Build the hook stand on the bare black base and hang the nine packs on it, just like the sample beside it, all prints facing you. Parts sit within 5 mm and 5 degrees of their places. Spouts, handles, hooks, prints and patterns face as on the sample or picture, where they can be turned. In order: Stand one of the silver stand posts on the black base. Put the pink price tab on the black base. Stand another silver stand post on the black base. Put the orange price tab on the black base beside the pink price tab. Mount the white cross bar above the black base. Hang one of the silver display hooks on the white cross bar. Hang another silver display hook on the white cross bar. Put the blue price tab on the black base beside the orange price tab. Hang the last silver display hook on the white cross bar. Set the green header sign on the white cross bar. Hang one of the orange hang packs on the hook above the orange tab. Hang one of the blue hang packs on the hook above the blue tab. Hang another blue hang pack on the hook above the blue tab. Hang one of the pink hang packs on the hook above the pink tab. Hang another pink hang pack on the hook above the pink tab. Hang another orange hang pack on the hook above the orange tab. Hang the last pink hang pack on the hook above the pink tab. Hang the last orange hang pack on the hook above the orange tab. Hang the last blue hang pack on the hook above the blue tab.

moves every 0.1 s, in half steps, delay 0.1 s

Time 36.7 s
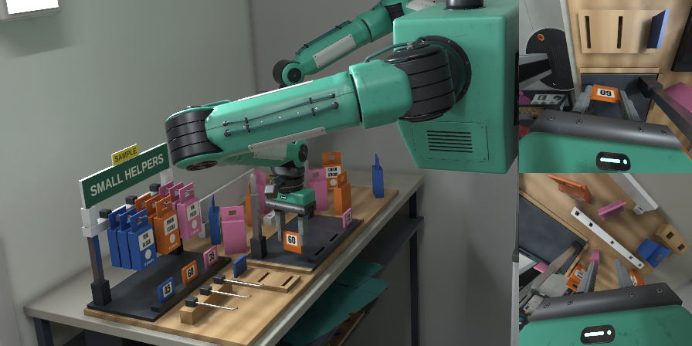C517 R513637732500600501463499593036e597547758 L507664636500600500420500560049e465578558

R498538514502474501500 L522494516501462498500
R501540513502472501500 L520494515500462500500
R501538513500472500506 L522494516500462500500
R501540513500472500500 L521496518500462500500
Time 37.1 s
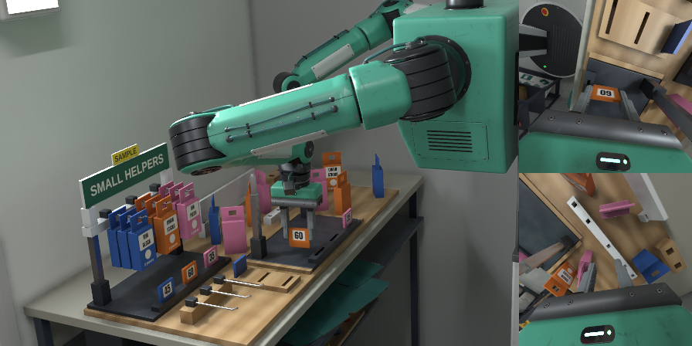C517 R512647736500600500442499582042e595552758 L512663640500600500405500531049e467582563

R501540513500472500500 L519496517500462500500
R502540512502472501500e488518497 L520496515500462500500
R502538510502472501500e485514496 L522496516500462500500
R504540511500472500500 L522498516502462501500
